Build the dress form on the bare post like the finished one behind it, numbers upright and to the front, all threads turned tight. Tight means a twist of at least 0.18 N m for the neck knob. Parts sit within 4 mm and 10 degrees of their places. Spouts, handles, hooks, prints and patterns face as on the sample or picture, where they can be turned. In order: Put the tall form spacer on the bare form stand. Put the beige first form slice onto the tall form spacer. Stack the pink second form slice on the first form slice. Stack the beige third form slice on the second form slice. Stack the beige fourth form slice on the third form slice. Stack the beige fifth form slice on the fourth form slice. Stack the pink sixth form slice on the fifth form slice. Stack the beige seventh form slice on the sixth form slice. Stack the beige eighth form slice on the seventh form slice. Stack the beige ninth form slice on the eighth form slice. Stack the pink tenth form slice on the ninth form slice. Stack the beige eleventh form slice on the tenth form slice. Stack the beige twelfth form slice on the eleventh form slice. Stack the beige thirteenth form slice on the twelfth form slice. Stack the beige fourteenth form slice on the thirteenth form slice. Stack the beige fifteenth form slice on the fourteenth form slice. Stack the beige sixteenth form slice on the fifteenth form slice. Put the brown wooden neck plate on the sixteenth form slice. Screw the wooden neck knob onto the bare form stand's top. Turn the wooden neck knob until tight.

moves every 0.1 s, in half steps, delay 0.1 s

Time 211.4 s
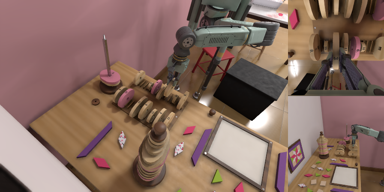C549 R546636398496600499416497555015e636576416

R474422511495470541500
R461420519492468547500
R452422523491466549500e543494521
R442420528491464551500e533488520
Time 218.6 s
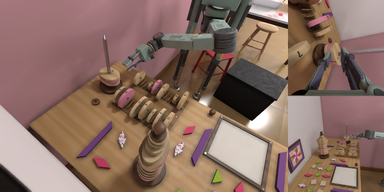C549 R488638426428537441454411500028e596584412

R561484415510538450500e646456514
R556484415509534454500e602434531
R547488421509530460500e558428537
R547490419508528461500e540452528
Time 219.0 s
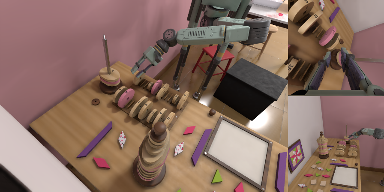C549 R500635409434565462428432510028e624573414

R548494414507528460500e528508502
R550498413508530459500e517560478
R556502405509534454500e496568472
R560508398510536450500
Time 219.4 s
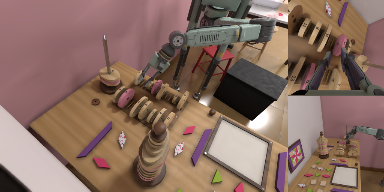C549 R510634391449583478415453523028e631572416

R558510398509536449500
R558512398509536449500
R552516407508534453500e410508491
R547518416505530456500
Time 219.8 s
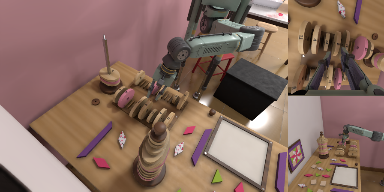C549 R522636370476597495412481543028e621580412

R536518430503524464500
R529520445502520472500
R517522467501512482500
R506518487
